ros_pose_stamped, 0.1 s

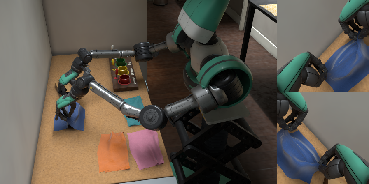R 665 -204 871, 0 0 -100, 97 25 0, 1, tips 15 42 122, 20 56 126, 4 60 124, -13 54 122, -28 56 109. L 665 -39 874, 0 0 -100, -97 23 0, 0, tips 15 -44 122, 21 -55 126, 4 -59 123, -13 -53 121, -28 -88 110. Base. Camera 497 1131 1763, -11 -82 -56, -99 14 -1
right_pose: {position: {x: 0.6653, y: -0.2036, z: 0.8713}, orientation: {x: 0.613, y: 0.790, z: -0.003, w: 0.000}}
right_gripper: {position: 0.0007}
right_thumb: {thumb_x: 0.0153, thumb_y: 0.0425, thumb_z: 0.1223}
right_index: {index_x: 0.0204, index_y: 0.0562, index_z: 0.1259}
right_middle: {middle_x: 0.0042, middle_y: 0.0602, middle_z: 0.1235}
right_ring: {ring_x: -0.0126, ring_y: 0.0541, ring_z: 0.1217}
right_little: {little_x: -0.0276, little_y: 0.0556, little_z: 0.1094}
left_pose: {position: {x: 0.6647, y: -0.0387, z: 0.8740}, orientation: {x: -0.619, y: 0.785, z: 0.000, w: 0.001}}
left_gripper: {position: 0.0000}
left_thumb: {thumb_x: 0.0155, thumb_y: -0.0435, thumb_z: 0.1218}
left_index: {index_x: 0.0214, index_y: -0.0554, index_z: 0.1264}
left_middle: {middle_x: 0.0042, middle_y: -0.0594, middle_z: 0.1234}
left_ring: {ring_x: -0.0125, ring_y: -0.0529, ring_z: 0.1212}
left_little: {little_x: -0.0281, little_y: -0.0877, little_z: 0.1097}
base: {forward: 0.0000, left: 0.0000, turn_left: 0.000}

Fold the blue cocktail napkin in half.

right_pose: {position: {x: 0.6646, y: -0.2037, z: 0.8859}, orientation: {x: 0.613, y: 0.790, z: -0.003, w: 0.000}}
right_gripper: {position: 0.0000}
right_thumb: {thumb_x: 0.0167, thumb_y: 0.0563, thumb_z: 0.1164}
right_index: {index_x: 0.0202, index_y: 0.0439, index_z: 0.1215}
right_middle: {middle_x: 0.0043, middle_y: 0.0599, middle_z: 0.1236}
right_little: {little_x: -0.0275, little_y: 0.0556, little_z: 0.1094}
left_pose: {position: {x: 0.6640, y: -0.0387, z: 0.8886}, orientation: {x: -0.619, y: 0.785, z: 0.000, w: 0.000}}
left_thumb: {thumb_x: 0.0175, thumb_y: -0.0553, thumb_z: 0.1168}
left_index: {index_x: 0.0200, index_y: -0.0424, index_z: 0.1209}
left_middle: {middle_x: 0.0041, middle_y: -0.0602, middle_z: 0.1234}
left_ring: {ring_x: -0.0126, ring_y: -0.0527, ring_z: 0.1212}
left_little: {little_x: -0.0279, little_y: -0.0889, little_z: 0.1097}
base: {forward: 0.0001, left: 0.0000, turn_left: 0.000}
